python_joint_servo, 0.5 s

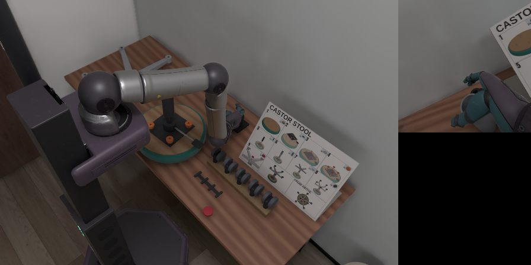R joints 17 102 3 70 -45 -64 79, 625 37 168, 39 84 -39, 91 -42 0, 89, tips 15 -5 124, 24 99 125, 6 99 125, -10 40 66, -21 39 60. Torso joints 923. Base. Camera -192 -673 1307, 43 47 -77, 74 -67 1
arm.servo_j([0.293, 1.789, 0.060, 1.217, -0.783, -1.116, 1.375])
arm.gripper.move(0.089)
arm.move_thumb(0.015, -0.005, 0.124)
arm.move_index(0.024, 0.099, 0.125)
arm.move_middle(0.006, 0.099, 0.125)
arm.move_ring(-0.010, 0.040, 0.066)
arm.move_little(-0.021, 0.039, 0.060)
torso.move(0.923)
base.move(0.000, 0.000, 0.000)

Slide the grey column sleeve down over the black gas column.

arm.servo_j([0.287, 1.931, 0.056, 1.034, -0.799, -1.091, 1.411])
arm.move_little(-0.021, 0.039, 0.059)
